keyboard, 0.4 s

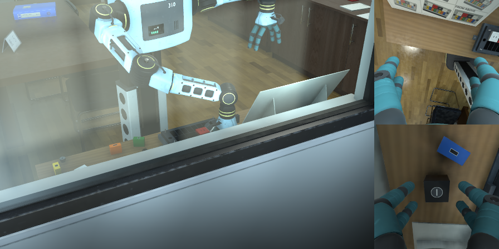R 123 910 1379, 0 100 0, -50 0 87, 67, tips 19 -42 131, 19 42 131, -19 42 131, -19 -41 131. L 303 628 1722, 0 100 0, -81 0 -59, 112, tips 19 66 131, 19 -66 131, -19 -66 131, -19 66 131. Base. Camera 966, -1 51 86, 100 3 0

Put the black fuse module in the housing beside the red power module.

R> d1 f19 x14 thumb 0 9 0 index 0 -8 0 middle 0 -8 0 ring 0 8 0
